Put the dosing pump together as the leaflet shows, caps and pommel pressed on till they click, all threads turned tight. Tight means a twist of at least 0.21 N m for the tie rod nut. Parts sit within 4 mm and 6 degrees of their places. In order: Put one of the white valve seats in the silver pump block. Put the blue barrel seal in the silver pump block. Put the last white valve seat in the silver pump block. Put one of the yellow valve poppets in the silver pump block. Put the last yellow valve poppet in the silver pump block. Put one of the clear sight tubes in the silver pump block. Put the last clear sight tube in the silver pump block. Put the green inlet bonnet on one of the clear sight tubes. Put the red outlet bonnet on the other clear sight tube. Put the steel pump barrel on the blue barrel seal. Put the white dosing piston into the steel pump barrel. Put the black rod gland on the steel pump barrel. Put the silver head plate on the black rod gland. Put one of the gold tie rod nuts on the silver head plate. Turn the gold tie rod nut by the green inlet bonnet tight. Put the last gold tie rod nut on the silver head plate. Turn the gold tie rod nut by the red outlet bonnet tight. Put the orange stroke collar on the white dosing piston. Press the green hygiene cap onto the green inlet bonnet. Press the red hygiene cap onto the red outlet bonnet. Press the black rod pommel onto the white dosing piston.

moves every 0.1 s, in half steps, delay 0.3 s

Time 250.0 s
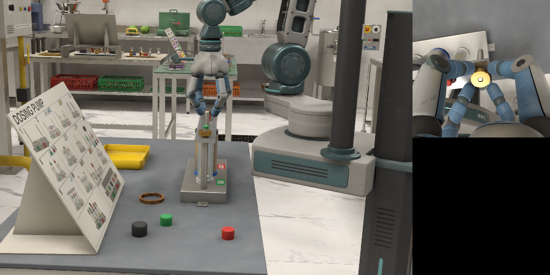C513 R506568625500600501582499557035t500473657i527500657m500527657r472500658e570472638

R500500500499388499500
R500500500499386499500
R500500500500386500500
R500500500500388500500
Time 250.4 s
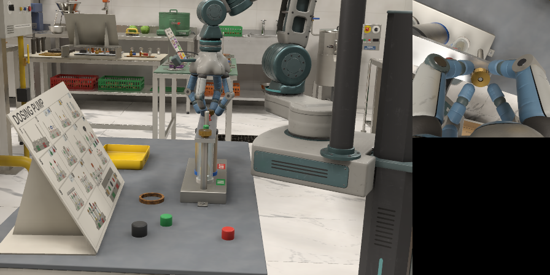C513 R506568625500600501524499597037t500472657i528500657m500528657r471500658e570472639

R500500500500388500500
R500500500499388499500
R500500500500388500500
R500500500500388500500
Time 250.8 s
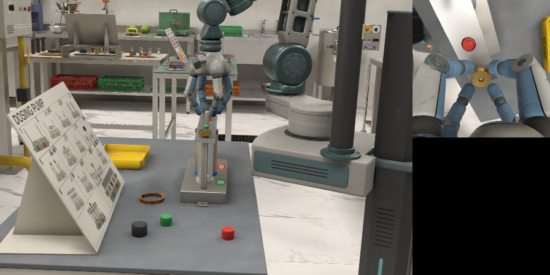C513 R506568625500600500453500588038t500472657i528500657m500528657r471500658e570471639

R500500500501388499500
R500500500501388499500
R500500500500386500500
R500500500500386500500
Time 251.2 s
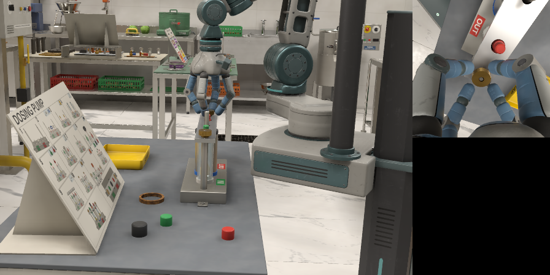C513 R506568625500600500401500514038t500472657i528500657m500528657r471500658e570471639

R500500500500388500500
R500500500500388500500
R500500500500388500500
R500500500501388499500
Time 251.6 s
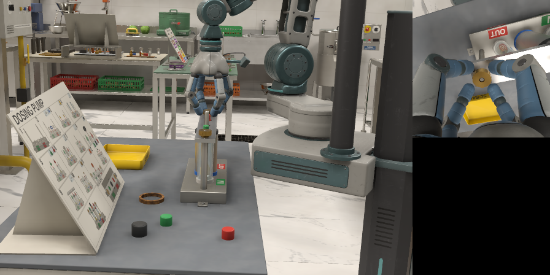C513 R506568625500600500423500436038t500472657i528500657m500528657r471500658e570471639

R500500500501388499500
R500498500500388500500
R500498500500388500500
R500500500500386500500
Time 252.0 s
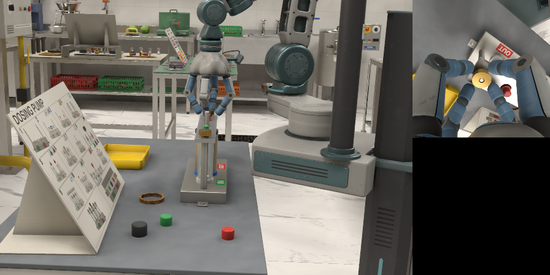C513 R506568625500600500495500400038t500472657i528500657m500528657r471500658e569471639

R500500500500386500500
R500500500500388500500
R500500500500414500500
R500502500500456500500
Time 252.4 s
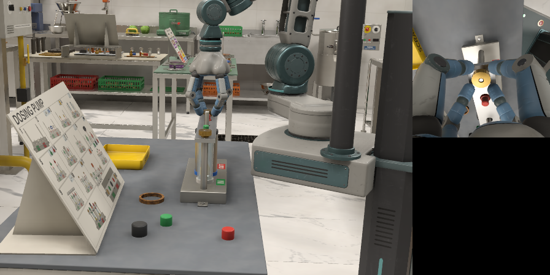C513 R506568625500600500571500430038t500472657i528500657m500528657r471500658e570471639

hold
hold
hold
Rt500503500i495500500m500496500r506500499
